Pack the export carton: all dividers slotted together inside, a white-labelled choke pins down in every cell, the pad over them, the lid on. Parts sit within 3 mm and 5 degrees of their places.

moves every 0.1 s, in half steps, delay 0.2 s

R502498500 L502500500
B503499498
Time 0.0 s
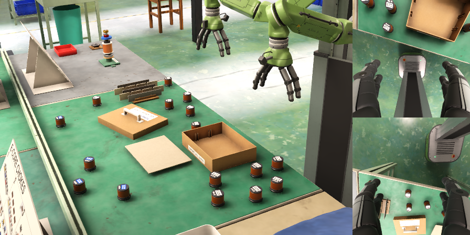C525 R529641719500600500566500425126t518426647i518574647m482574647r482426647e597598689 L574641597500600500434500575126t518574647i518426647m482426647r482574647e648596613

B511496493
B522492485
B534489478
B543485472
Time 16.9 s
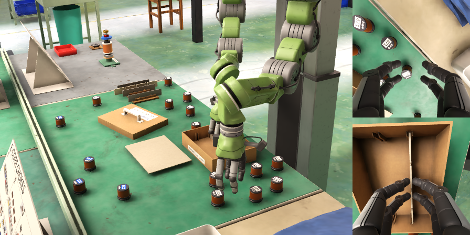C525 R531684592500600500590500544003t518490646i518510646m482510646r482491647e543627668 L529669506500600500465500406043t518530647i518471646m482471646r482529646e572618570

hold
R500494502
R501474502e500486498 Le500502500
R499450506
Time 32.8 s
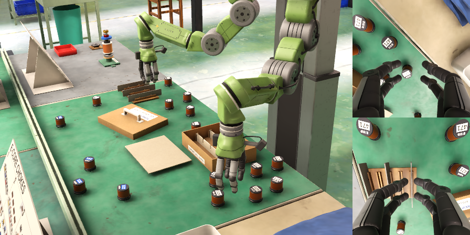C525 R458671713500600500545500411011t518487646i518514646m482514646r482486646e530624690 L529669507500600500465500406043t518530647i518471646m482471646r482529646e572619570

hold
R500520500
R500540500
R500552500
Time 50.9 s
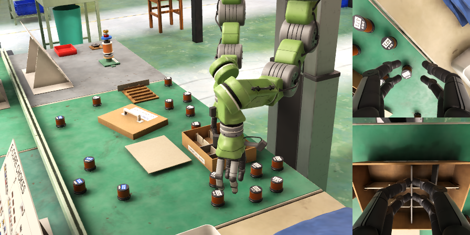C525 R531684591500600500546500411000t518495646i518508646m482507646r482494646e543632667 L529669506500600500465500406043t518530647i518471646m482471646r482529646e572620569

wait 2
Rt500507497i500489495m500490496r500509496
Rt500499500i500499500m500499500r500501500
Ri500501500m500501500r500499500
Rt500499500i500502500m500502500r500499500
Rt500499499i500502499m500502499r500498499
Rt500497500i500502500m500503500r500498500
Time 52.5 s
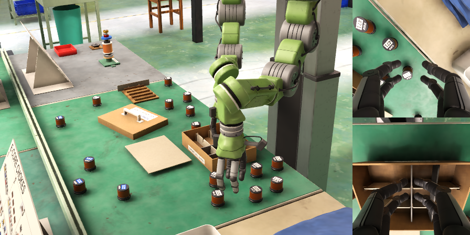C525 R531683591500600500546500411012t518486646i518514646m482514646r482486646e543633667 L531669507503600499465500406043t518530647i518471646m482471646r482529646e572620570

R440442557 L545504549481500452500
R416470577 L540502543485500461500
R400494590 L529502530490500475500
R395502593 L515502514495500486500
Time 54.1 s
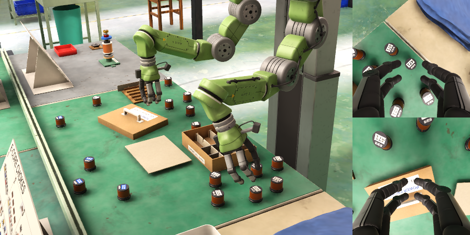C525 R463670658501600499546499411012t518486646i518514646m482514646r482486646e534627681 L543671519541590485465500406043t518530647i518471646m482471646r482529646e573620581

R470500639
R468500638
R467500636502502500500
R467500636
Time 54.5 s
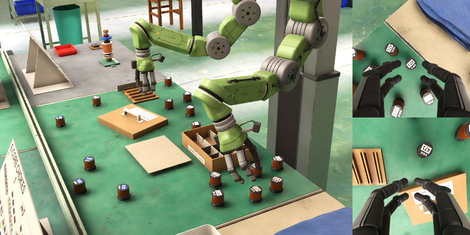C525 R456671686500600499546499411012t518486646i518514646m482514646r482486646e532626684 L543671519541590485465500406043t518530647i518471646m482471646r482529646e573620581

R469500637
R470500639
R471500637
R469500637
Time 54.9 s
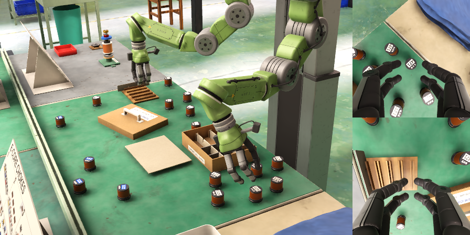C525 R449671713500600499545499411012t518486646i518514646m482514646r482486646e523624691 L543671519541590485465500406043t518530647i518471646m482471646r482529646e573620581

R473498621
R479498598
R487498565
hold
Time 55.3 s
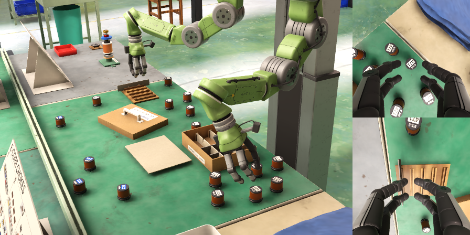C525 R443671739501600499545499411012t518486646i518514646m482514646r482486646e511619702 L543670519541590485465500406043t518530647i518471646m482471646r482529646e573620581

R500498506
hold
hold
hold
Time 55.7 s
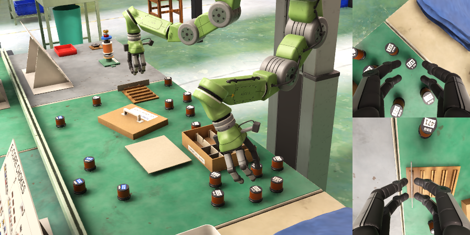C525 R442671745500600500545500411012t518486646i518514646m482514646r482486646e508617707 L543670519541590485465500406043t518530647i518471646m482471646r482529646e573620581

hold
R502498499 L502498500
hold
hold
hold
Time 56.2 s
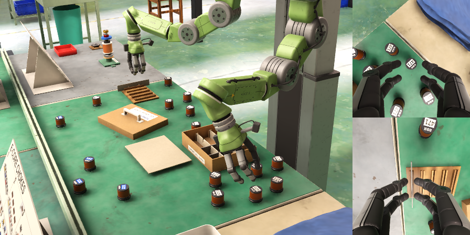C525 R442671745500600500545500411012t518486646i518514646m482514646r482486646e508617706 L543670519541590485465500406043t518530647i518471646m482471646r482529646e573620581

R504520499
R504540499
R502550499
R502546499
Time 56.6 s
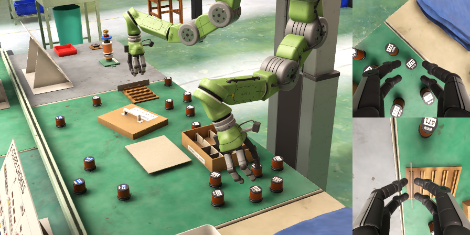C525 R442674745500600500545500411012t518486646i518514646m482514646r482486646e508618706 L543670519541590485465500406043t518530647i518471646m482471646r482529646e573620581

R502536499
R502524499
R502510500
hold
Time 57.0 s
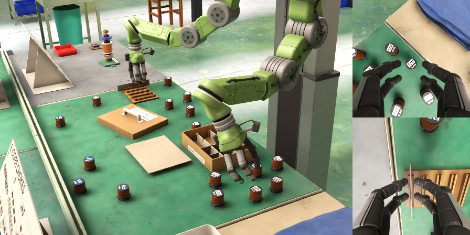C525 R442682745500600500545500411012t518486646i518514646m482514646r482486646e509620706 L543670519541590485465500406043t518530647i518471646m482471646r482529646e573620581

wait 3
Rt500503500i500498500m500498500r500501500
Rt500505500i500496500m500496500r500503500
hold
Rt500505500i500496500m500496500r500503500
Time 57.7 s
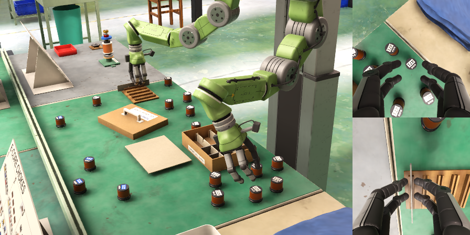C525 R442683745500600500545500411011t518486646i518514646m482513646r482487646e509621706 L543670519541590485465500406043t518530647i518471646m482471646r482529646e573620581

Rt500505500i500496500m500496500r500504500
Rt500505500i500496500m500496500
Rt500499500i500501500m500496500r500504501
Rt500499500i500501500m500501500r500504501
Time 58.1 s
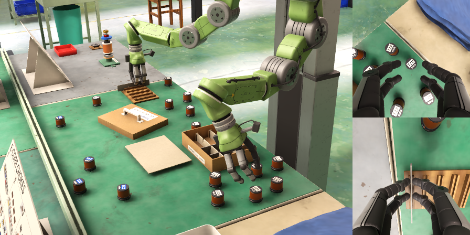C525 R442683745500600500545500411001t518492647i518510646m482509646r482490646e509621706 L543670519541590485465500406043t518530647i518471646m482471646r482529646e573620581

Rt500502499i500498499m500498499r500501500
Rt500508497i500490496m500491496r500507496
Rt500513494i500483492m500483492r500514492
Rt500515493i500479490m500479490r500519490
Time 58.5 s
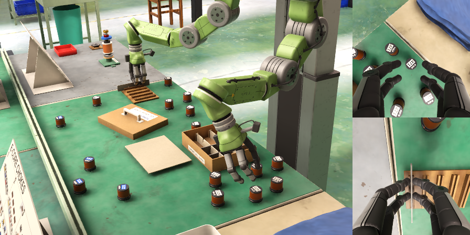C525 R442683745500600500545500411002t518492647i518510647m482509647r482492647e509621706 L543670519541590485465500406043t518530647i518471646m482471646r482529646e573620581

R502496499
R502484499i500481491m500481490
R502470499r500517491
R502450499
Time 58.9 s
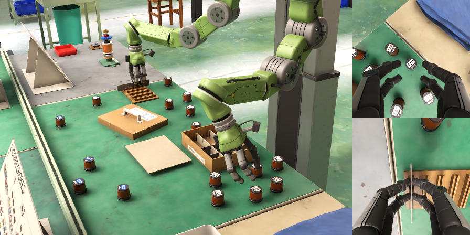C525 R442683745500600500545500411000t518494647i518508646m482507646r482493646e509621706 L543670519541590485465500406043t518530647i518471646m482471646r482529646e573620581

R504438493
R511438457
R521450417
R530472384e546508444 Le498502500
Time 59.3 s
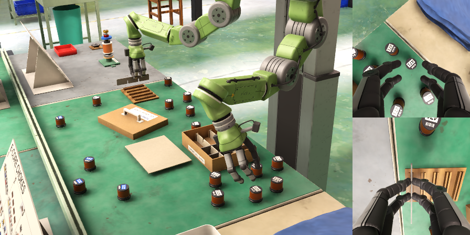C525 R442675744500600500545500411000t518494646i518508646m482507646r482493646e509619706 L543670519541590485465500406043t518530647i518471646m482471646r482529646e573620581

R533488370
R535498363
R535502364
R533502366
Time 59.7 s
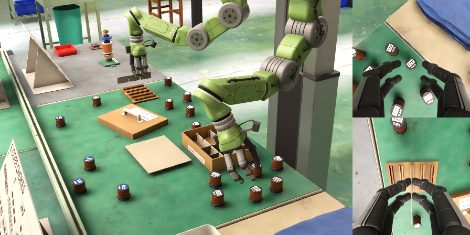C525 R447668724499600501545501411000t518494646i518508646m482507646r482493646e518620696 L543670519541590485465500406043t518530647i518471646m482471646r482529646e573620581

R535502366
R535502364
R535500364
R535500364
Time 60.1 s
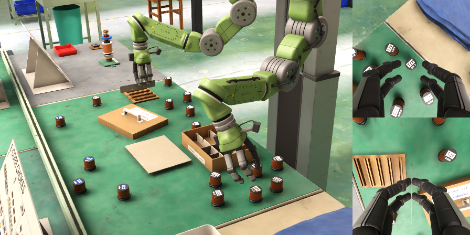C525 R454668696500600501545501411000t518494646i518508646m482507646r482493646e528624687 L543670519541590485465500406043t518530647i518471646m482471646r482529646e573620581

R534502366
R534502366
R538500367498502500500
R562500380
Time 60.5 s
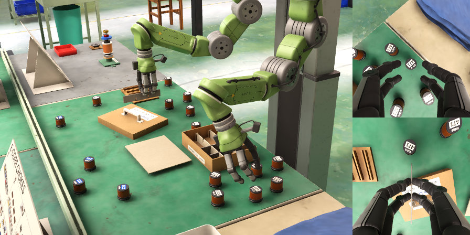C525 R460668668500600501545501411000t518494646i518508646m482507646r482493646e534625682 L543670519541590485465500406043t518530647i518471646m482471646r482529646e573620581

R585500396
R604502409
R611500415
R612500417
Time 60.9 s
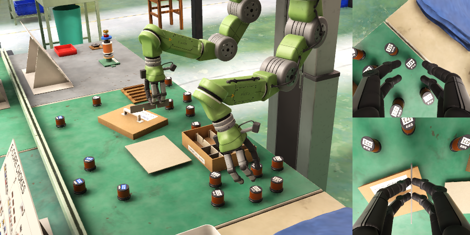C525 R472668644500600501544501410000t518494646i518508646m482507646r482493646e537627680 L543671519541590485465500406043t518530647i518471646m482471646r482529646e573620581

R612502417t500515493i500480490r500516492
R610502419
R610502417
R610502417
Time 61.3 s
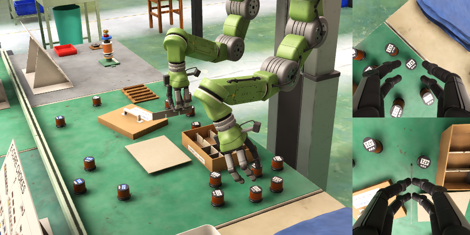C525 R494668627499600501544501410000t518494647i518508646m482507646r482493646e543629682 L543670519541590485465500406043t518530647i518471646m482471646r482529646e573620581

R607504420
R591510435
R566516453
R535514476
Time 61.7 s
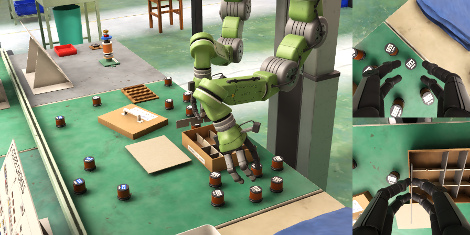C525 R516668610499600501544501410000t518495647i518508646m482507646r482493646e543630678 L543670519541590485465500406043t518530647i518471646m482471646r482529646e573620581

R514506493
hold
hold
hold
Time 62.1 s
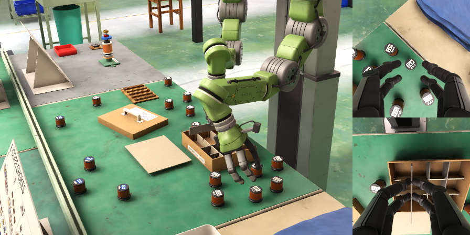C525 R525671603500600501544501410000t518495647i518508646m482507646r482493646e543631674 L543671519541590485465500406043t518530647i518471646m482471646r482529646e573620581

hold
hold
R500500502
hold
hold
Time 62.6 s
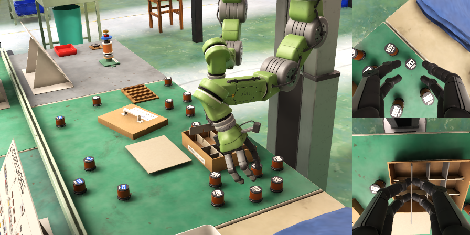C525 R525671603500600500544500410000t518495647i518508646m482507646r482493646e543631674 L543670519541590485465500406043t518530647i518471646m482471646r482529646e573620581

hold
R499512504500496500500 L500522502
R499528506500494500500 L498546501
R499536504 L498558501
R500536502498498500500 L500554502
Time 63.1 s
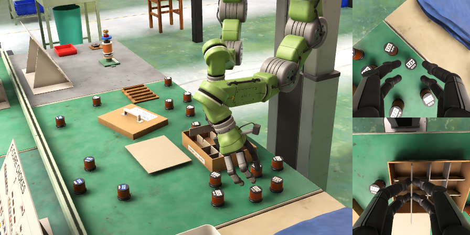C525 R525673603500600500546500411000t518495647i518508646m482507646r482493646e543632675 L543674519541590485465500406043t518530647i518471646m482471646r482529646e573621581

R501534502t500515492i500479489m500482491r500515493 L501542502
R501534502 L501526502500500502500
R501530502
R501524502 L501502502
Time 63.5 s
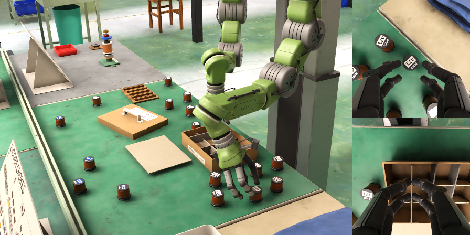C525 R525680604500600500547500412000t518495647i518508646m482507646r482493646e544634676 L542684519541590485465500406043t518530647i518471646m482471646r482529646e573625581

R501514502
hold
hold
hold
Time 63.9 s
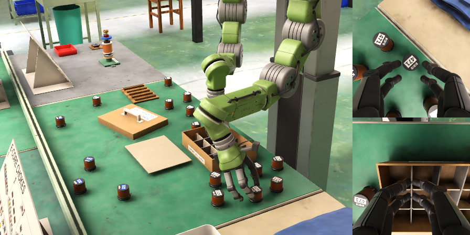C525 R525685604500600500547500412000t518495647i518508646m482507646r482493646e544634677 L543685519541590485465500406043t518530647i518471646m482471646r482529646e573626581

hold
L501496504
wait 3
Rt500508496i500489495m500491496r500508497 Lt500494500i500505500m500505500r500495500
Rt500499500i500499500m500499500r500501500 L500498502t500489500i500511500m500511500r500489500
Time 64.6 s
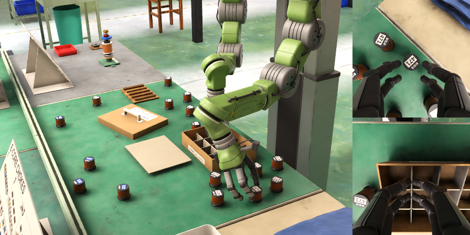C525 R525685604500600500547500412000t518495647i518508646m482507646r482493646e544634677 L543685519541590485465500406043t518530647i518471646m482471646r482529646e573625581

Ri500501500m500501500r500499500 Lt500488500i500512500m500512500r500488500
R501496502t500499500i500502500m500502500r500499500 L500498502t500495500i500505500m500505500r500495500
R500474502t500499500i500502500m500502500r500498500 L500492502t500498498i500505498m500502499r500498499
R497446503500498500500t500498500i500502500m500502500r500497500 L500478502t500494497i500511496m500505497r500495497
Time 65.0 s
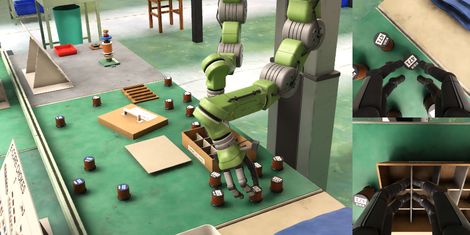C525 R525684604500600500547500412001t518493647i518509647m482508647r482491647e544634677 L542684519541590485465500406031t518523648i518476648m482480647r482520647e573625581

R477428517502490499500t500490500i500508500m500508500r500492500 L501446502t500491496i500514494m500509496r500492496
R456428536503480495500t500488500i500510500m500511500r500489500 L502422509m500507497
R425452557504474493500i500508500m500509500r500491500 L501422544t500488497i500515496m500507498r500493498
R405482573506470493500 L499442584
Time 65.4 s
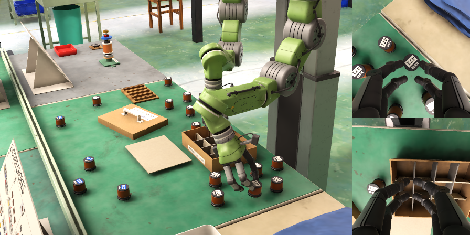C525 R522674606501600501551500414011t518487647i518514647m482513647r482487647e543633676 L542678519540590485465500406030t518523646i518477646m482486644r482514643e573624581

R392500582508466494500 L499470617500498498500
R390502583508464494500m500501500 L500490630i500516495
R392500582510462494500 L500498634
R393500580512462495500 L500500634502496499500
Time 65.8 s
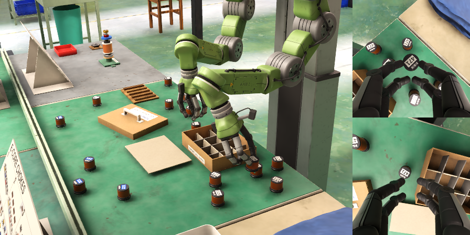C525 R502670620506600505569499427024t518480647i518520647m482520647r482480647e541628678 L542668537540590485466499406030t518522647i518476647m482491642r482509642e579619588

R393500578512460495500 L501502632
R393502580512458495500 L501504630
R393500580513458497500e471488491 L501510610502498500500e523464506
R392500582513458497500e473498493 L501516585e514476502
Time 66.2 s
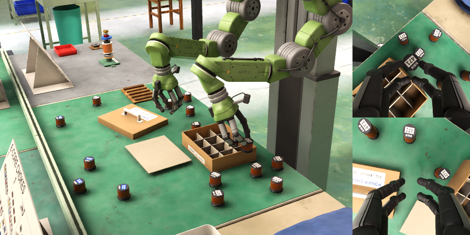C525 R480670636509599514586499448024t518480647i518520647m482520647r482480647e535622675 L541668564541590485467499406030t518522647i518476647m482492642r482509642e588614596

R393500580513458497500 L502512548
R391502577515456498500
R391500577515456500500
R393500580514458502500 L502500500
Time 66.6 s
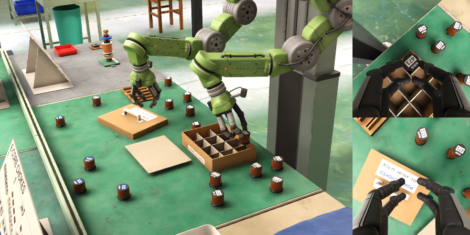C525 R458670652507597524597499475024t518480647i518520647m482520647r482480647e524619673 L541670578541590485467499405030t518522647i518476647m482492642r482509642e592609596

R395500580514460502500
R395500580514462503500
R395498580511462505500
R393498580509464504500
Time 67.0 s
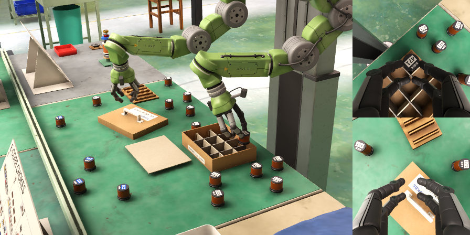C525 R436670669500594534600499504024t518480647i518520647m482520647r482480647e511616672 L541670578541590486468500405030t518522647i518476647m482492642r482509642e592610596

R395500578509468504500
R398500575509470504500
R416500563507476506500
R436498548505484505500
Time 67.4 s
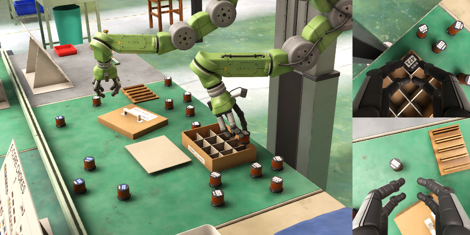C525 R414671685490592539596498527024t518480647i518520647m482520647r482480647e498612675 L541670578541590486468500405030t518522647i518476647m482492642r482509642e592610596

R466498526
R487496509501496504500
hold
hold
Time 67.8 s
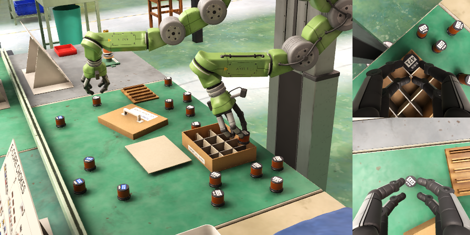C525 R402671693485590541593499536024t518480647i518520647m482520647r482480647e488608677 L541670578541590486468500405030t518522647i518476647m482492642r482509642e592610596

hold
hold
R502498499
R503498497 L502500499
hold
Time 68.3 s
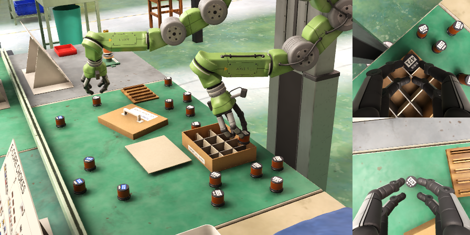C525 R402671693484590540593500537024t518480647i518520647m482520647r482480647e489608678 L541670578541590486468500405030t518522647i518476647m482492642r482509642e592610596

hold
hold
Lm500494502r500506502
hold
Lm500494502r500506502
